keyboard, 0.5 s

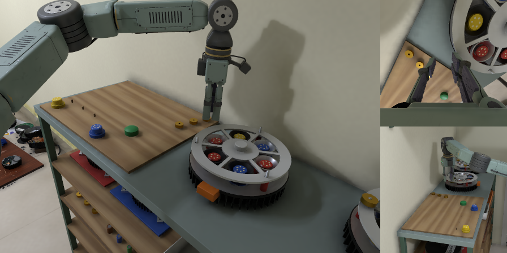R 80 326 658, 0 100 0, -7 0 -100, 36. Base. Camera 433, 3 50 86, 100 -7 0

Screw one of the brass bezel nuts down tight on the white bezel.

> a37 f34 w80 q2
